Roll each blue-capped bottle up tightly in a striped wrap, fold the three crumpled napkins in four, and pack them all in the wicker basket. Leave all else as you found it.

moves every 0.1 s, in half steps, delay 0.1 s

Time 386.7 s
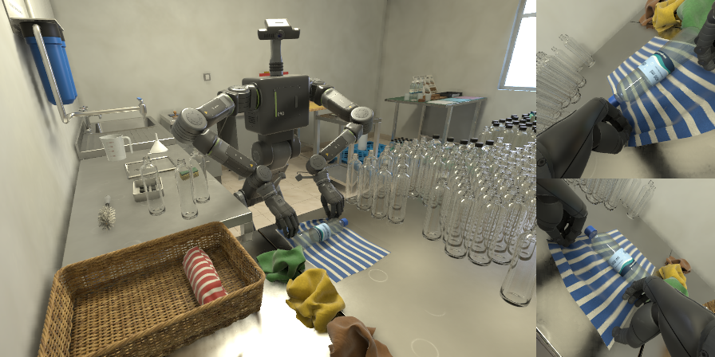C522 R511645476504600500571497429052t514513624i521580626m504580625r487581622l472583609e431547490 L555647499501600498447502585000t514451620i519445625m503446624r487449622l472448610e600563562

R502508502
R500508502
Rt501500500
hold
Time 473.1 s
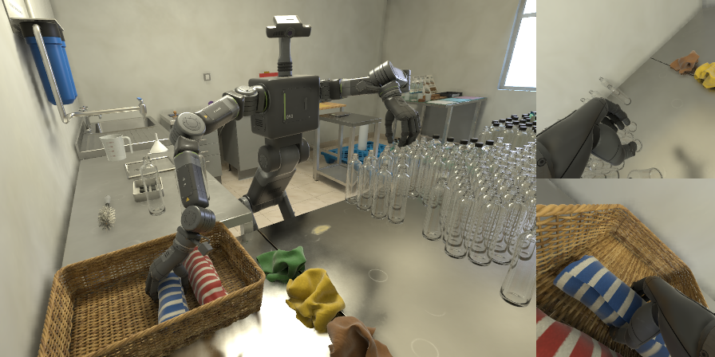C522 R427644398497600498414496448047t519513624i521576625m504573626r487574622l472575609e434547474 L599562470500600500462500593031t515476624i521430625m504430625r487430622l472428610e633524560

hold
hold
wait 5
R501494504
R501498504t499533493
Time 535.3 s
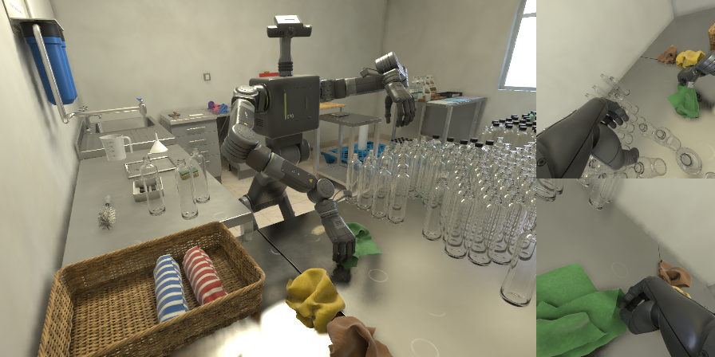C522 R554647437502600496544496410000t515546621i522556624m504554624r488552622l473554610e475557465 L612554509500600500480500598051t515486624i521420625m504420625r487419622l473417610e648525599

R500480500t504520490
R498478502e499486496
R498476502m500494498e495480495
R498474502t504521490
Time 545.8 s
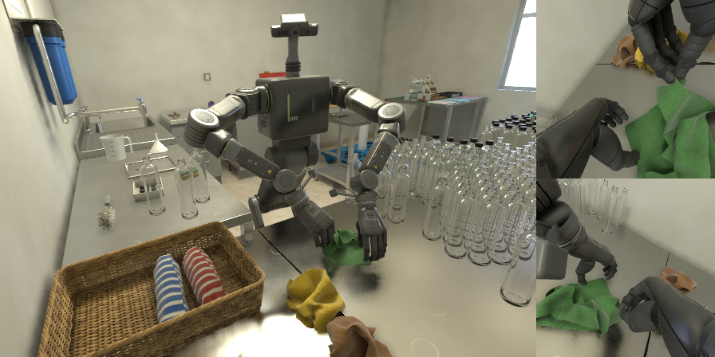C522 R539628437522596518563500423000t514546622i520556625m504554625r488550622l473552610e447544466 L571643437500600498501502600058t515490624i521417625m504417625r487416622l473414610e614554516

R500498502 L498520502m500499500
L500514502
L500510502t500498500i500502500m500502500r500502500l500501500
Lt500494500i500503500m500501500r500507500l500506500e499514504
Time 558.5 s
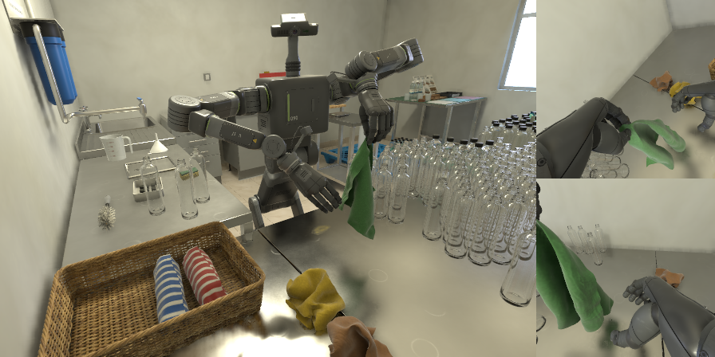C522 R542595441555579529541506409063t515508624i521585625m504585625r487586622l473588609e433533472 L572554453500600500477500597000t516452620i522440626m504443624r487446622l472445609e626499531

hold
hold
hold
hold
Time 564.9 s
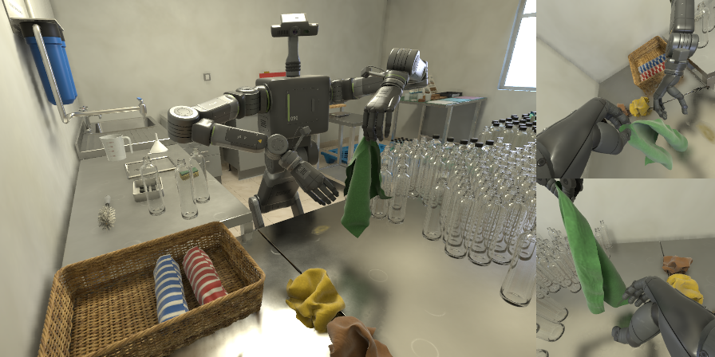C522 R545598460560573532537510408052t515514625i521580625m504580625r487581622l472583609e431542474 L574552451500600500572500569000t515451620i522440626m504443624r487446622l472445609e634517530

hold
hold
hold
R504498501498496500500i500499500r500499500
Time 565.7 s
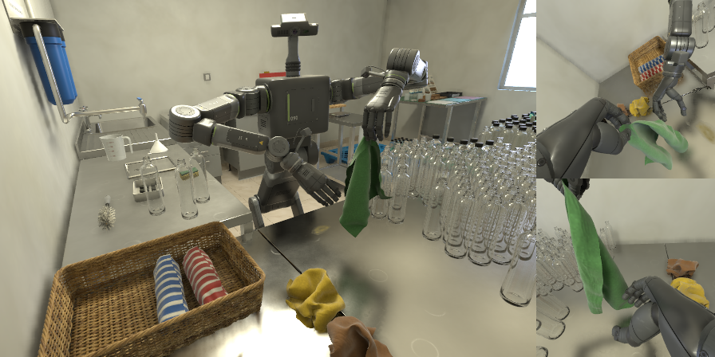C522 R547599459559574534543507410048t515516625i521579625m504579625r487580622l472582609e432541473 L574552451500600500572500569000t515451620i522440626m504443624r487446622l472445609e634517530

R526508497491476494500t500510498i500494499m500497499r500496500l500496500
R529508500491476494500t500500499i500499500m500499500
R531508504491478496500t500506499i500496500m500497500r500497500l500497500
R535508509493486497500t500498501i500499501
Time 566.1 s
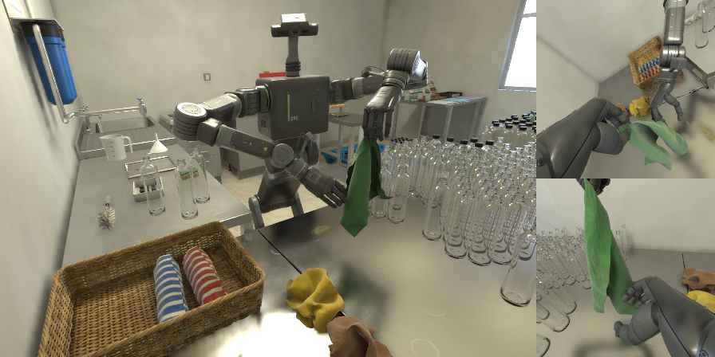C522 R552601459555574539558500419041t515521623i521576625m504577625r487576622l472578609e437539470 L574552451500600500572500569000t515451620i522440626m504443624r487446622l472445609e634517530

R533508514496494499500t500501501i500499500m500499500r500496500l500496500
R530508518t500507499i500495499m500498499r500495500l500495500
R529504523t500501500i500499500m500499500r500498500l500498500
R525504523t500497500m500498500r500502500l500502500
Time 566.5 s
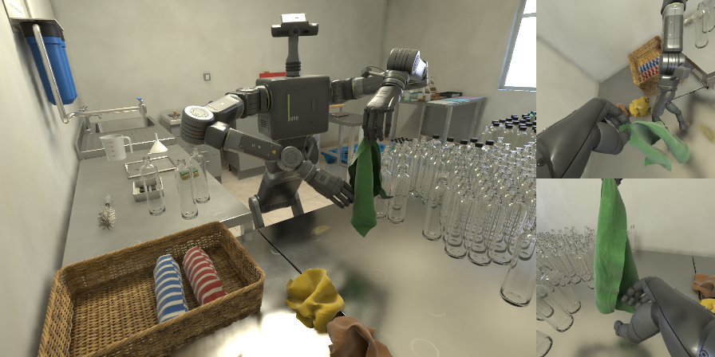C522 R558603461554574540562497421033t515525624i521571625m504574625r487571622l472573609e443541467 L574552451500600500572500569000t515451620i522440626m504443624r487446622l472445609e634517530

R521504524
R516502519
R511498516
R506498509
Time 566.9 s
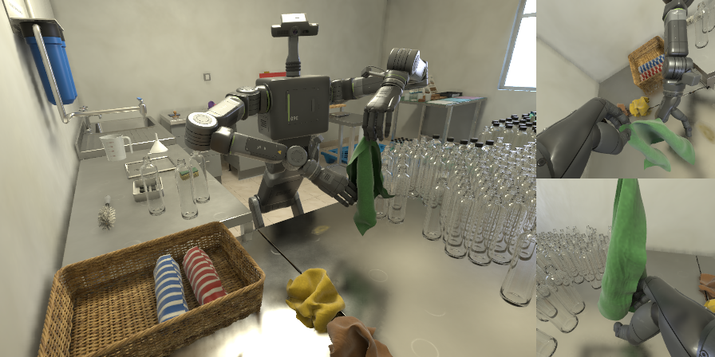C522 R562604465554574540562497421038t515521624i521573625m504573625r487574622l472576609e446546466 L574552451500600500572500569000t515451620i522440626m504443624r487446622l472445609e634517530

hold
hold
hold
hold
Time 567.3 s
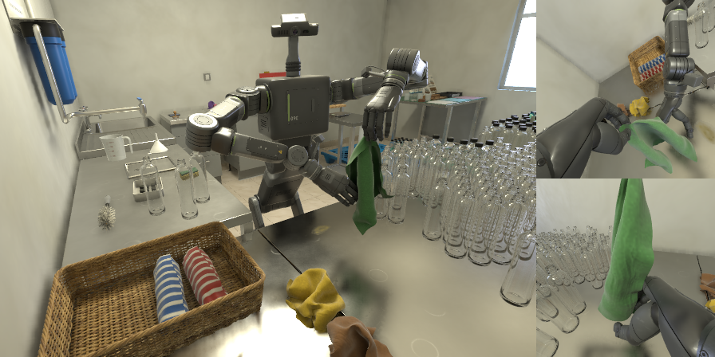C522 R563604466554574540562497421038t515520624i521573625m504573625r487574622l472576609e446547466 L574552451500600500572500569000t515451620i522440626m504443624r487446622l472445609e634517530

hold
hold
hold
hold
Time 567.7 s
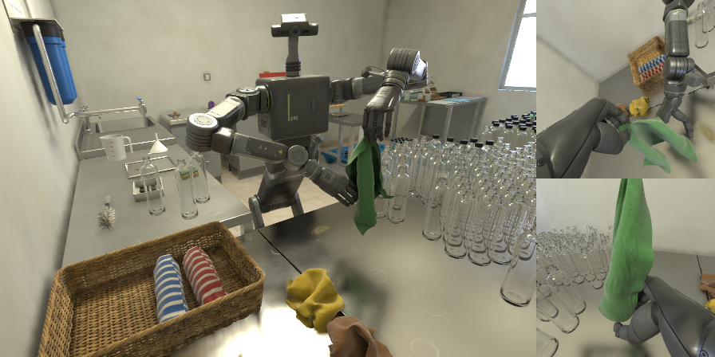C522 R563604466554574540562497421038t515520624i521573625m504573625r487574622l472576609e446547466 L574552451500600500572500569000t515451620i522440626m504443624r487446622l472445609e634517530

hold
hold
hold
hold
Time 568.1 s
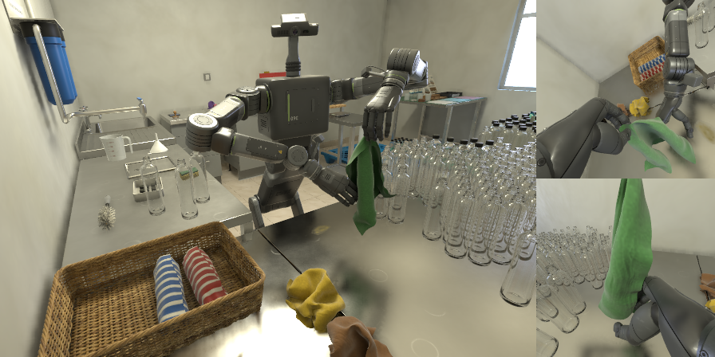C522 R563604466554574540562497421038t515520624i521573625m504573625r487574622l472576609e446547466 L574552451500600500572500569000t515451620i522440626m504443624r487446622l472445609e634517530

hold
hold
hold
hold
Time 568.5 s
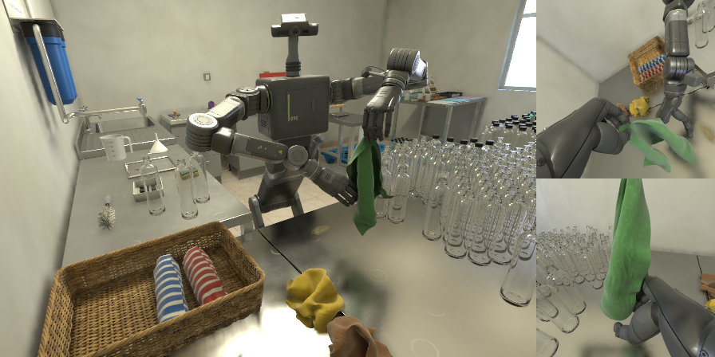C522 R563604466554574540562497421038t515520624i521573625m504573625r487574622l472576609e446547466 L574552451500600500572500569000t515451620i522440626m504443624r487446622l472445609e634517530

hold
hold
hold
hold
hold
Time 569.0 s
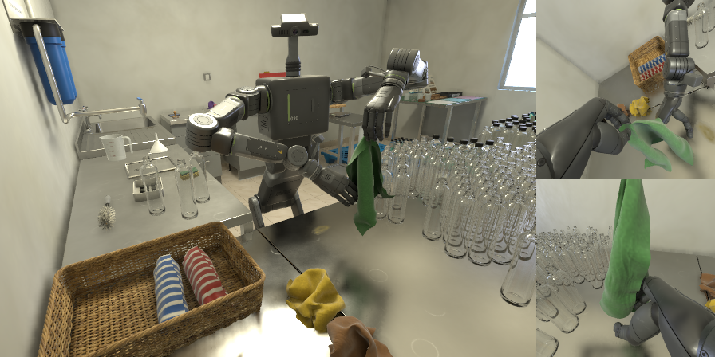C522 R563604466554574540562497421038t515520624i521573625m504573625r487574622l472576609e446547466 L574552451500600500572500569000t515451620i522440626m504443624r487446622l472445609e634517530

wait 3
R498496502t500501500i500499500r500497500l500497500
R498492500t500506499i500496499m500499500r500494500l500494500
R494486499t500501500i500499500m500501500r500497500l500497500
R493484497t500507499i500496499m500498500r500496500l500497500
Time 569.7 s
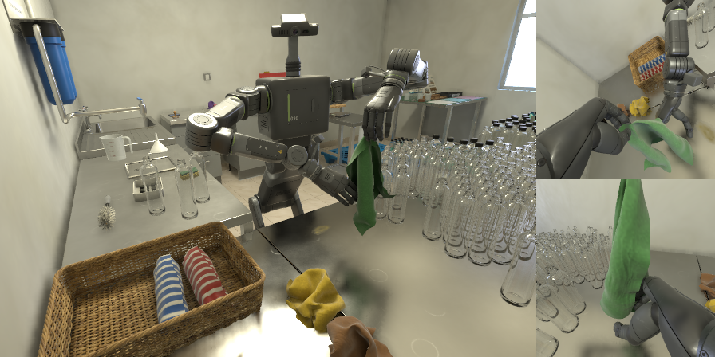C522 R562604466554574540562497421035t515522624i521571625m504573625r487571622l472573609e446547466 L574552451500600500572500569000t515451620i522440626m504443624r487446622l472445609e634517530

R493484497t500500501i500500501r500501500l500501500
R496488499t500503500i500498500m500499500r500498500l500498500
Rt501510498i500494499m500497499r500497500l500497500
R498498502t500498500i500501500m500499500r500502500l500502500
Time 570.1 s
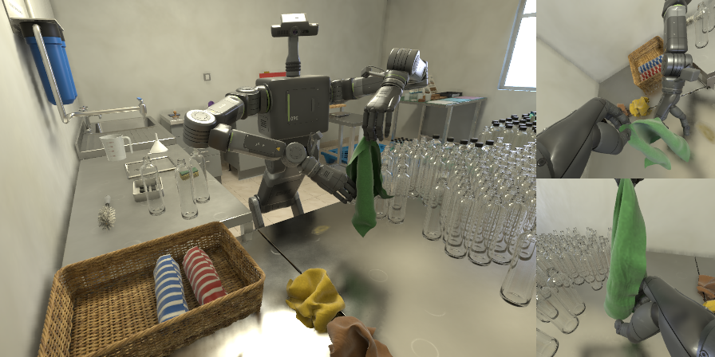C522 R561601465554574540562497421030t515525624i521570625m504571625r487569622l472571609e445544466 L574552451500600500572500569000t515451620i522440626m504443624r487446622l472445609e634517530

Rr500503500l500503500
Rt499496502i500501501m500498501r500501500l500501500
Rt500504500i500497500m500500501r500495500l500495500
Rt500501500i500498500m500499500r500498500l500498500
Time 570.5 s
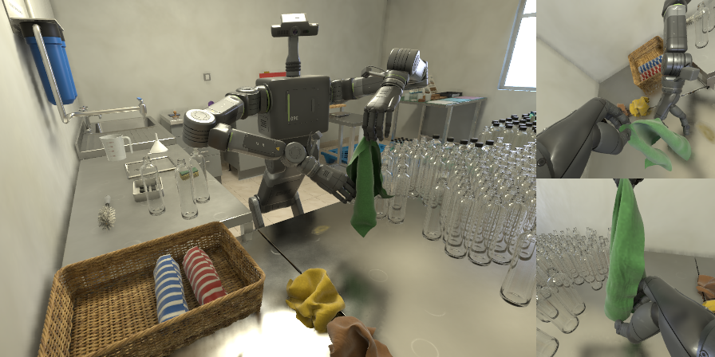C522 R561601465554574540562497421030t515525624i521569625m504570625r487570622l472572609e445544467 L574552451500600500572500569000t515451620i522440626m504443624r487446622l472445609e634517530

Rm500498500
Rt500499500i500499500m500498500r500498500l500498500
Rt501506499i500496499m500499500r500495500l500495500
Rt500501500i500498500m500498500r500498500l500498500
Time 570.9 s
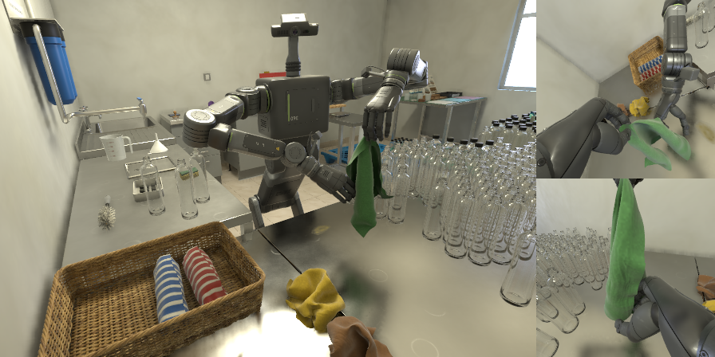C522 R561601465554574540562497421026t515527624i521567625m504568625r487566622l473568609e444544467 L574552451500600500572500569000t515451620i522440626m504443624r487446622l472445609e634517530

Rt500504499i500498499r500497500l500497500
Rt501511497i500494499m500496499r500497500l500497500
Rt500501500i500499500m500499500r500499500l500499500
Rt500505499i500497499m500498499r500498500l500498500
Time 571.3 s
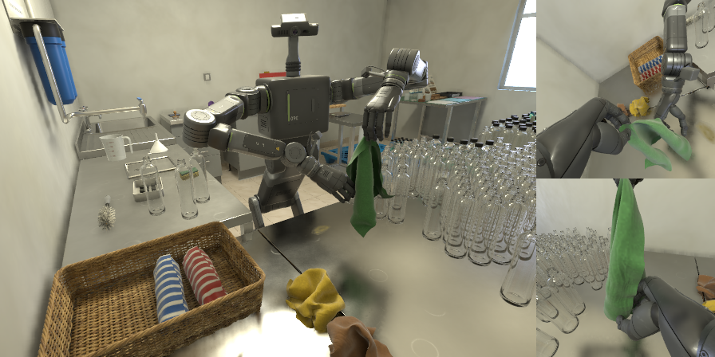C522 R561601465554574540562497421013t516535622i521561624m504565625r487562622l473564609e444544467 L574552451500600500572500569000t515451620i522440626m504443624r487446622l472445609e634517530

Rt499494502i500503501m500500501r500501500l500501500
Rt500505499i500497500m500498500r500498500l500497500
Rt500497501i500502501m500499500r500501500l500501500
Rt500503500i500499500m500498500r500497500l500497500
Rt501509498i500495499m500497499
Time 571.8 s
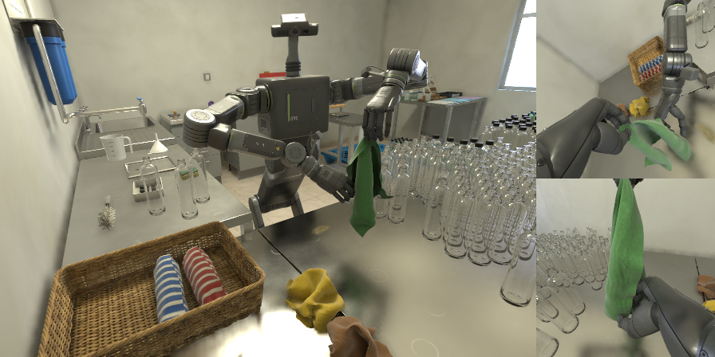C522 R561601465554574540562497421013t515534623i521561625m504563625r487561622l473563609e445544467 L574552451500600500572500569000t515451620i522440626m504443624r487446622l472445609e634517530

Rt500500501i500498500m500497500r500499500l500499500
Rt500503499i500498499r500497500l500498500
Rt499495502i500501501r500501500l500501500
Rt499500500r500497500l500497500
Rt501507498i500496499m500498499
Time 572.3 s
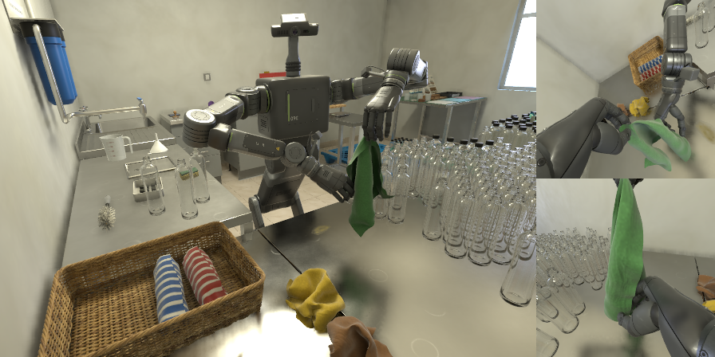C522 R561601465554574540562497421007t516538623i521559624m504560625r487558622l473560609e445544467 L574552451500600500572500569000t515451620i522440626m504443624r487446622l472445609e634517530

Rt500500501i500498500m500497500r500499500l500499500
Rt501505499i500497499m500498500r500498499l500498500
Rt501512496i499493498m500497499r500498500l500498500
Rt503523489i499487495m500494497r500497500l500496500
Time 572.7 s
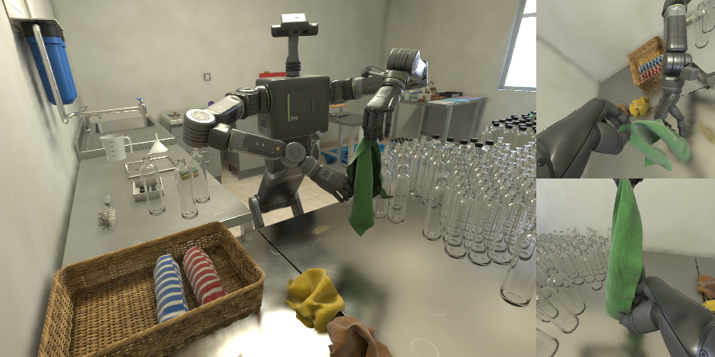C522 R561601465554574540562497421003t515540623i521556625m504558625r487556622l473558609e445544467 L574552451500600500572500569000t515451620i522440626m504443624r487446622l472445609e634517530

Rt503523488i499487495m500493497
Rt503522489i499486494r500498500
hold
Ri499485494
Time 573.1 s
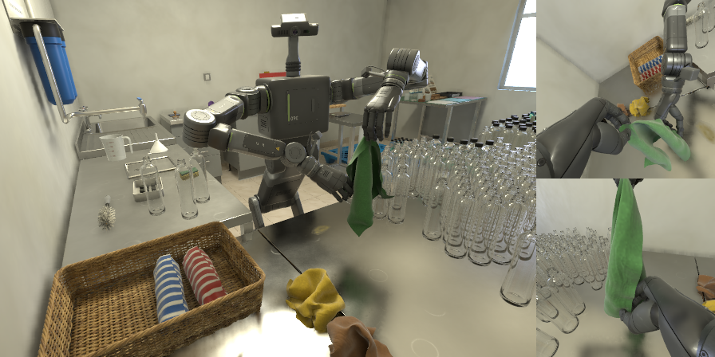C522 R561601465554574540562497421000t515546621i521556625m504555624r487553622l473555610e445544467 L574552451500600500572500569000t515451620i522440626m504443624r487446622l472445609e634517530

Rr500499500l500499500
Ri500484494m501494498
Rt504521490
Rt504521489
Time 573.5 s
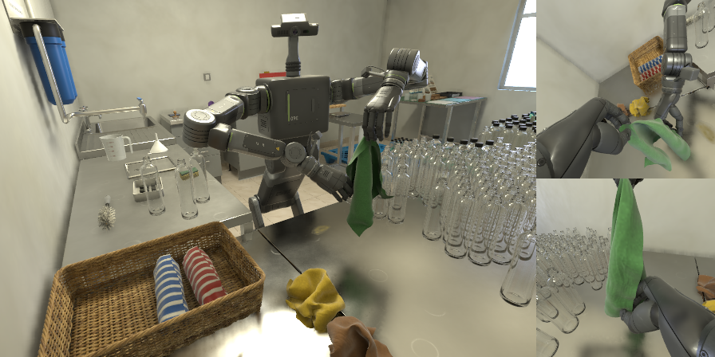C522 R561601465554574540562497421000t514546621i520556625m504555624r487552622l473554610e445544467 L574552451500600500572500569000t515451620i522440626m504443624r487446622l472445609e634517530

Rt504522489i499484493r500499500l500499500
Rm500493497
Ri499483493
hold
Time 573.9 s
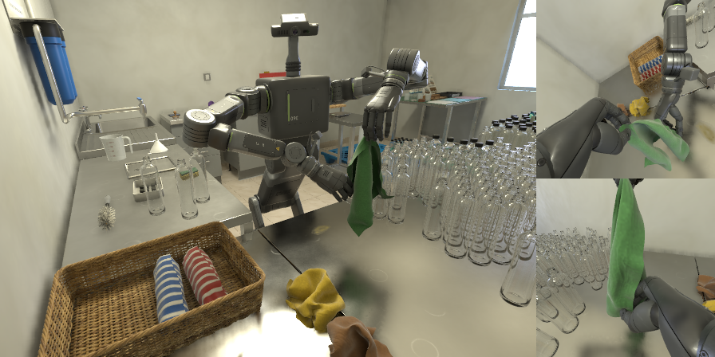C522 R561601465554574540562497421000t514547621i520556625m505555624r487551622l473553610e445544467 L574552451500600500572500569000t515451620i522440626m504443624r487446622l472445609e634517530

Rr500499500
hold
hold
hold
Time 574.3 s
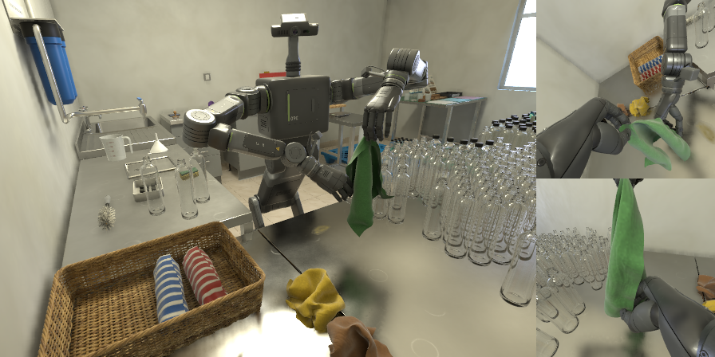C522 R561601465554574540562497421000t514547621i520556625m504554624r487550622l473553609e445544467 L574552451500600500572500569000t515451620i522440626m504443624r487446622l472445609e634517530

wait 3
R495496497498500502500 L503502504500496500500
R488496490496500503500 L507506503500492500500
R480494482495502505500e494474501 L509510502500484500500
R473492477494502509500 L510512500500478500500
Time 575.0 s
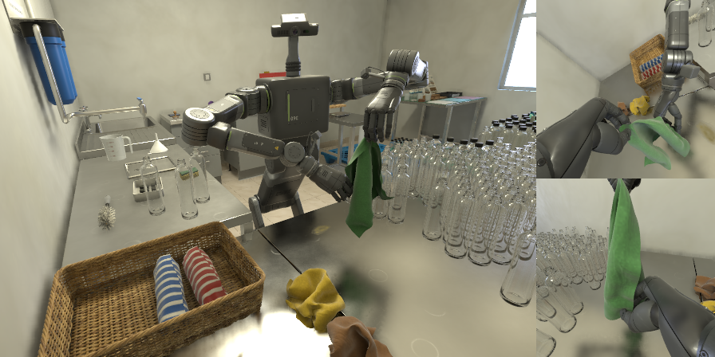C522 R559601463553575539562497421000t514547621i520556625m504554624r487550622l473553609e444543467 L574553451500600500570500572000t515451620i522440626m504443624r487446622l472445609e635517531

R469488469490502512500 L512516500500474500500
R469488466490504512500 L514522499498474500500
R469486466488504513500 L515522501498472500500
R471486465489504515500 L515524501500472500500
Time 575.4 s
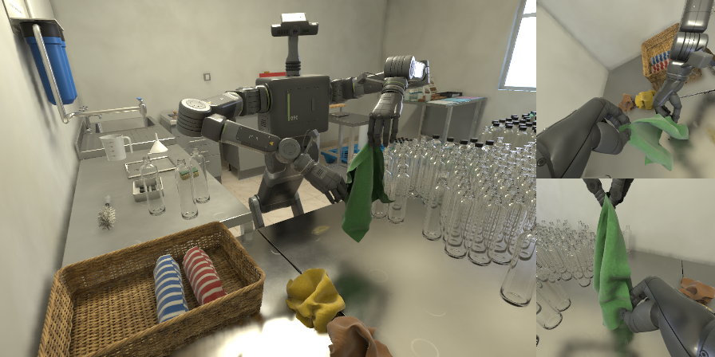C522 R553599456548581533560497420000t514547622i519556625m504554624r487550622l473553609e442536467 L577557450500600500556500583000t515451620i522440626m504443624r487446622l472445609e637516533

R472484465489504515500 L514524499500470500500e501488506
R472484463491504514500 L514526497500470500500
R474482462491504514500 L514526497500472500500
R476478460489504515500e502468502 L512528500500472500500
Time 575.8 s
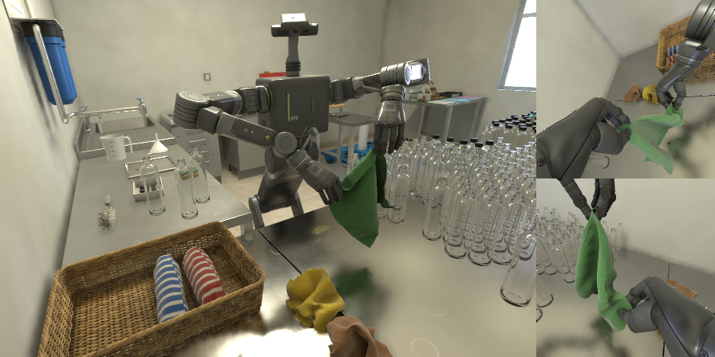C522 R547597448540588526558497419000t514547622i519556625m504554624r487550622l473553609e440530468 L580563450500600500538500593000t516451620i522440626m504443624r487446622l472445609e637514534

R478476462489504515500e504470501 L512530500498472498500
R480474463489504515500e506472501 L512530498498472498500
R483476467489506516500e506472501 L512532498500472500500
R488470470487506517500 L510530498500470500500
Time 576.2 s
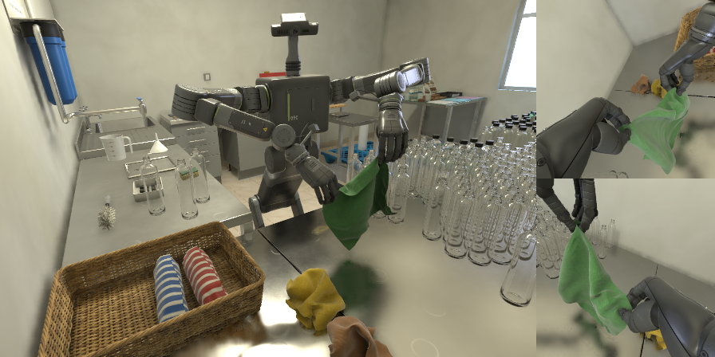C522 R542593439532593518556497417000t514547622i519556625m504554624r487550622l473553609e440524469 L582569449500600500519500598000t516451620i522440626m504443624r487446622l472445609e637514534

R492468473487506519500 L510532498500470500500
R497462474490504520500 L510532498500470500500
R500458478490504520500 L509534496498472502500e492506489
R500454480490506520500 L507534496499472504500
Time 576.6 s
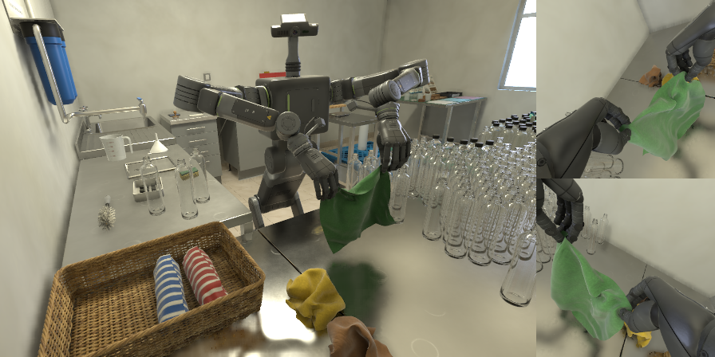C522 R540587433520597510553497415000t515547622i519556625m504554624r487550622l473553609e443519468 L584576448500600500498500600000t516451620i522440626m504444624r487446622l472445609e636516532

R501454484490506520500 L508534498499474506500
R504454487492506520500 L508530498499476506500
R505464493495504515500 L506522499499482504500
R505472495496504511500 L504516499498486502500
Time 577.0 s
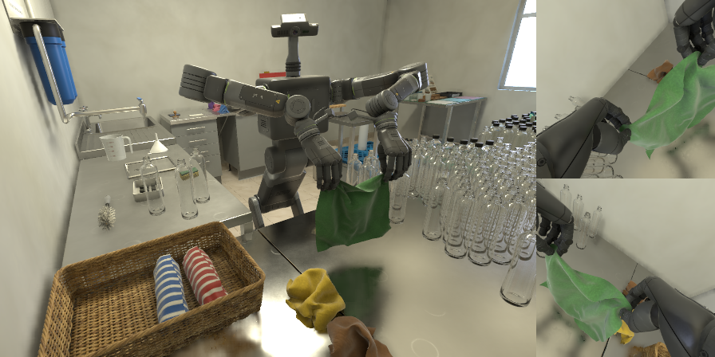C522 R539578429507600503550499414000t515547621i519557626m504554624r487550622l473553609e448512468 L585583446496600499481500598000t516451620i522440626m504444624r487446622l472445609e634518530

R504484497497502507500
hold
R501496504
hold
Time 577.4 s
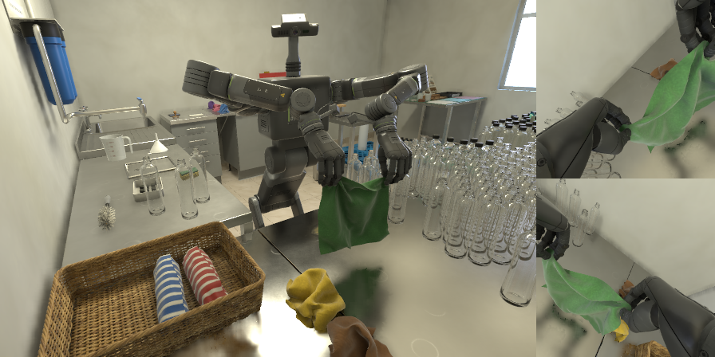C522 R540576428503600502549500413000t515547621i519557626m504554624r487550622l473553609e451509468 L585584446495600499477500597000t516451620i522440626m504444624r487446622l472445609e634519529

hold
hold
hold
hold
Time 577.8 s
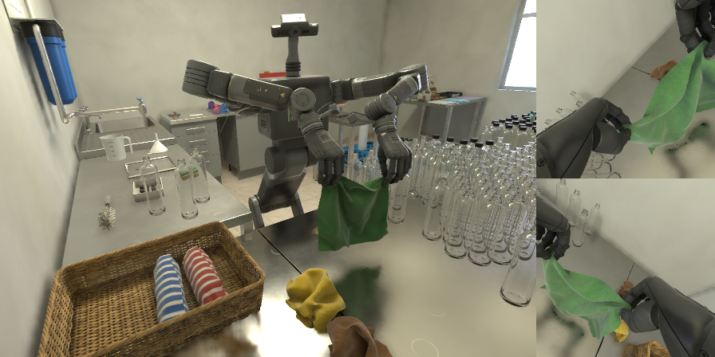C522 R540576428503600502549500413000t515547621i519557626m504554624r487550622l473553609e451509468 L585584446495600499477500597000t516451620i522440626m504444624r487446622l472445609e634519529

hold
hold
hold
hold
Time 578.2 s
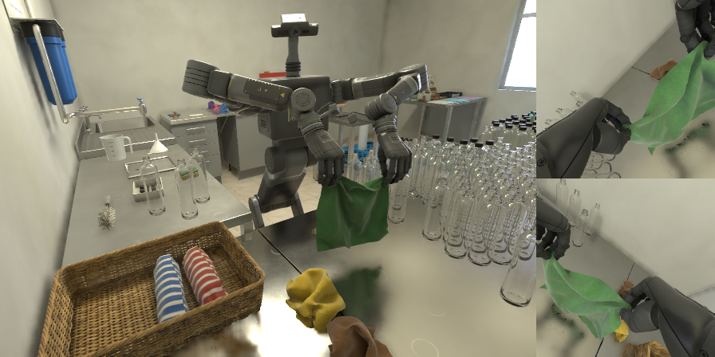C522 R540576428503600502549500413000t515547621i519557626m504554624r487550622l473553609e451509468 L585584446495600499477500597000t516451620i522440626m504444624r487446622l472445609e634519529

hold
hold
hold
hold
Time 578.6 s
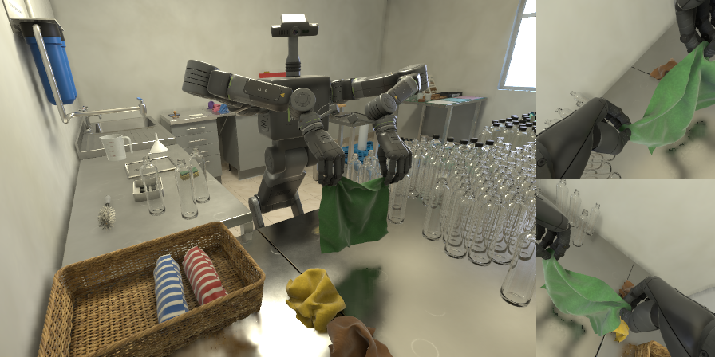C522 R540576428503600502549500413000t515547621i519557626m504554624r487550622l473553609e451509468 L585584446495600499477500597000t516451620i522440626m504444624r487446622l472445609e634519529

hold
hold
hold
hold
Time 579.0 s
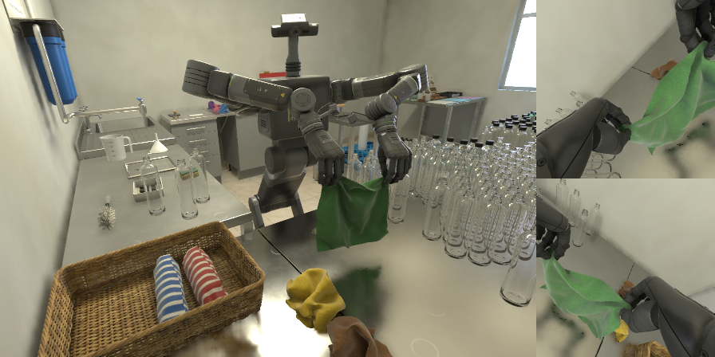C522 R540576428503600502549500413000t515547621i519557626m504554624r487550622l473553609e451509468 L585584446495600499477500597000t516451620i522440626m504444624r487446622l472445609e634519529

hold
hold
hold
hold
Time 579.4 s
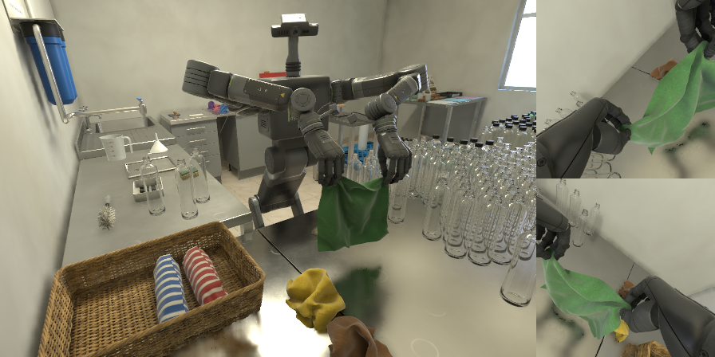C522 R540576428503600502549500413000t515547621i519557626m504554624r487550622l473553609e451509468 L585584446495600499477500597000t516451620i522440626m504444624r487446622l472445609e634519529

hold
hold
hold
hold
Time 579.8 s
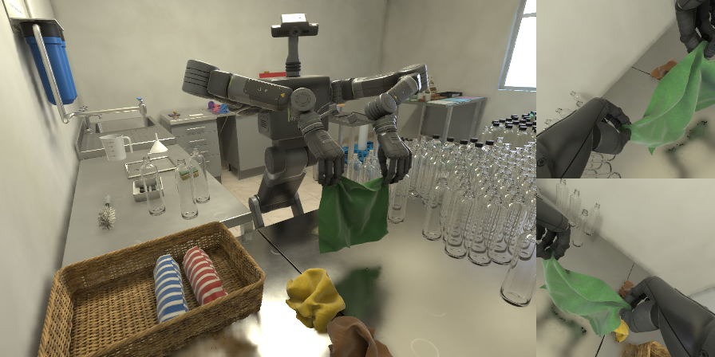C522 R540576428503600502549500413000t515547621i519557626m504554624r487550622l473553609e451509468 L585584446495600499477500597000t516451620i522440626m504444624r487446622l472445609e634519529

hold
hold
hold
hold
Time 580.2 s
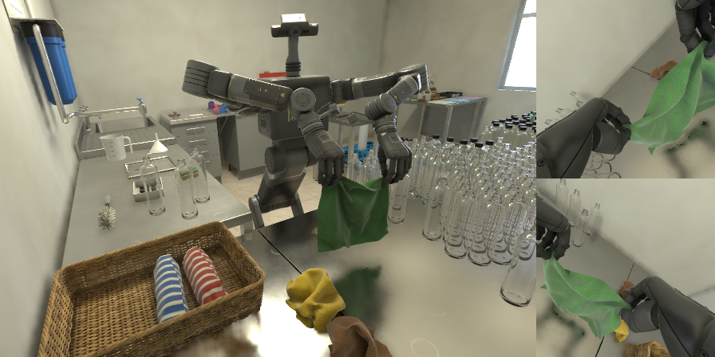C522 R540576428503600502549500413000t515547621i519557626m504554624r487550622l473553609e451509468 L585584446495600499477500597000t516451620i522440626m504444624r487446622l472445609e634519529

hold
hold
R504502497 L506502499
R509508492 L511508494
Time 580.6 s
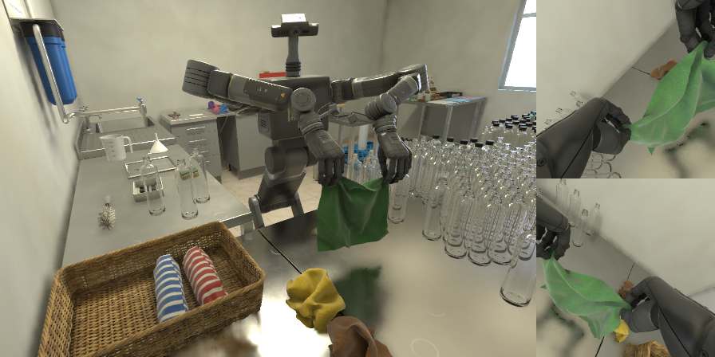C522 R540576428503600502549500413000t515547621i519557626m504554624r487550622l473553609e451509468 L585584446495600499477500597000t516451620i522440626m504444624r487446622l472445609e634519529

R514516487500498498500 L516516487500502500500
R517520482e520510490 L517522484
R515528483502498498500e522510489 L517530484
R513536485 L516536487500502500500
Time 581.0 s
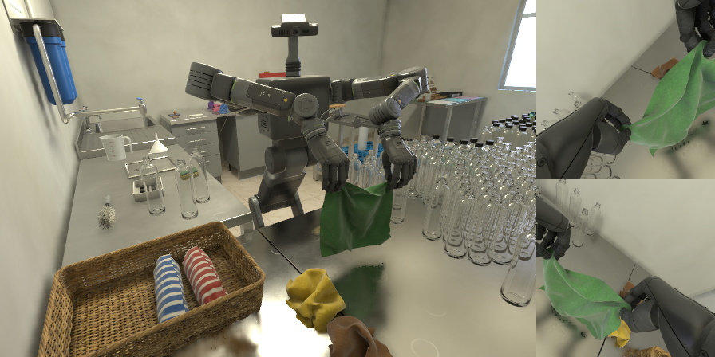C522 R542579425504600502550500413000t515547621i519557626m504554624r487550622l473553609e453511466 L588588443495600499478500598000t516451620i522440626m504444624r487446622l472445609e634522529

R507542494 L511542494
R502546502 L504546501
R498542511 L498544511e499520496
R495540517 L495540517
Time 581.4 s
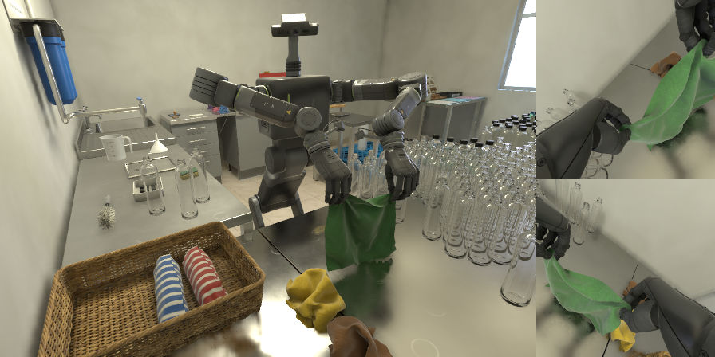C522 R544588424505600503550500414000t515547621i519557626m504554624r487550622l473553609e456514464 L590597442495600499479500598000t516451620i522440626m504444624r487446622l472445609e634527528

R489530529 L489528529
R485520538 L486520540
R484514544e480504504 L484514544
R485514546e487500505 L484514544
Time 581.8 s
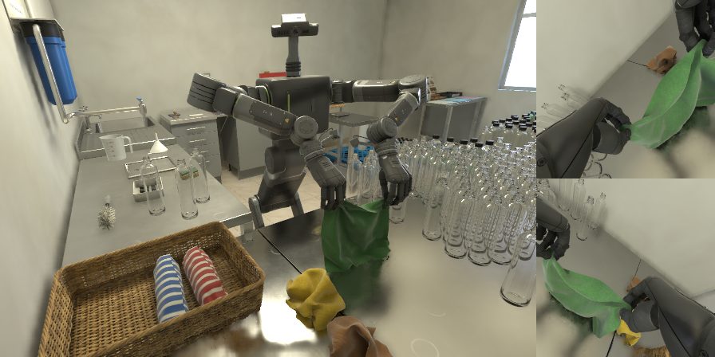C522 R541594429505600503550500414000t515547621i519557626m504554624r487550622l473553609e454518464 L587603447495600499479500598000t516451620i522440626m504444624r487446622l472445609e635530528

R484518544 L486518542
R486524540 L486524542
R487524537 L486524540e505510505
R487528537 L485528538e505514505
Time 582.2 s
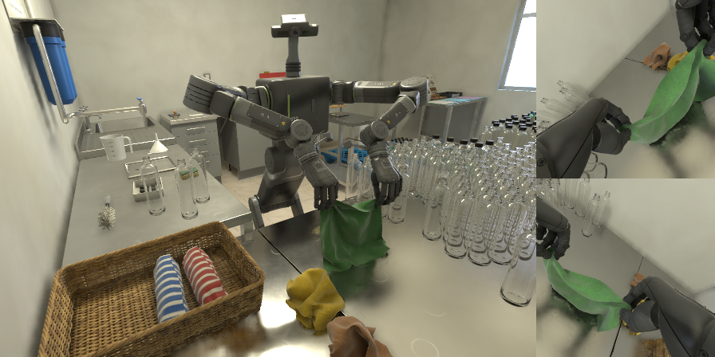C522 R538599437505600502550500414000t515547621i519557626m504554624r487550622l473553609e451519465 L584607455495600499479500598000t516451620i522440626m504444624r487446622l472445609e637532531

R487528537 L487530537e505516505
R487530537 L487532537e505522505
R487530537 L489530535e505520505
R487530537 L487530535e503522504
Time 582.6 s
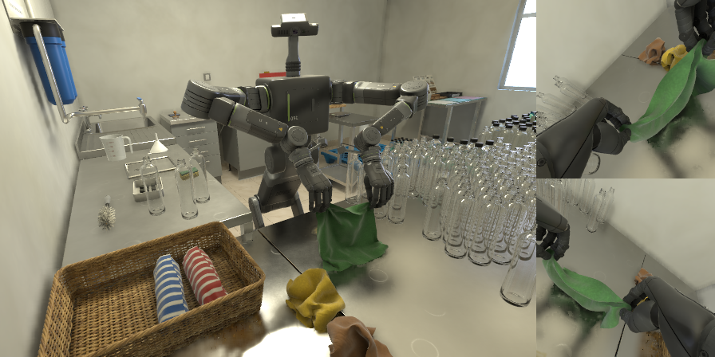C522 R536605444505600503550500414000t515547621i519557626m504554624r487550622l473553609e449522465 L581614462495600499479500598000t516451620i522440626m504444624r487446622l472445609e638535531

R487530535 L487530535e503522504
R486530533 L487530535e503520504
R489530535 L489530535
R489532535 L489532535
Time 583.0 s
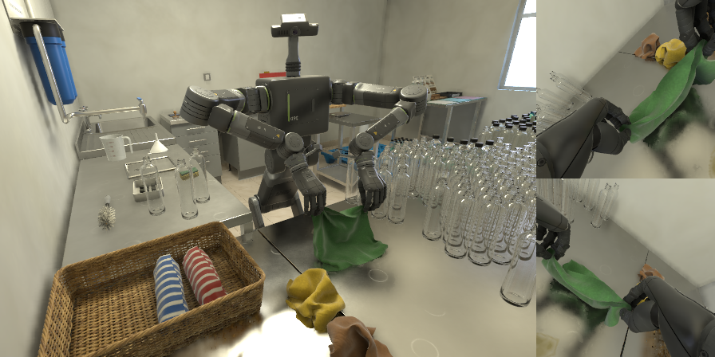C522 R533611451505600503550500414000t515547621i519557626m504554624r487550622l473553609e448527465 L579620469495600499479500598000t516451620i522440626m504444624r487446622l472445609e638540532

R489532535 L489532535
R486532533e491538504 L487532535
R488528531e485540505 L488530531
R489526529e489534504 L489526527
